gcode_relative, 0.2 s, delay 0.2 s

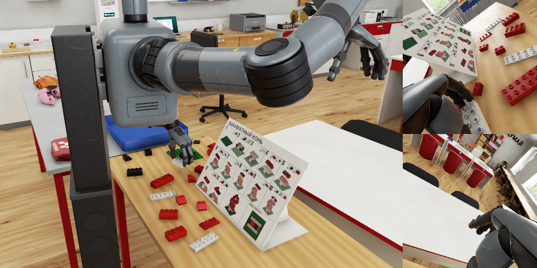R 552 -243 533, 1 0 -100, 100 0 1, 96, tips 17 -13 122, 29 106 123, 6 107 125, -18 107 121. L 235 311 56, 0 0 -100, -51 86 0, 57, tips 16 -10 124, 27 -84 125, 6 -84 124, -13 -41 58. Base. Camera -75 -977 760, 27 87 -40, 96 -30 0

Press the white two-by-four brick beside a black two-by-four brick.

T2 G91 G1 X5.9 Y18.9 Z20.2 A-0.1 B-0.2 C-15.1 S42.4
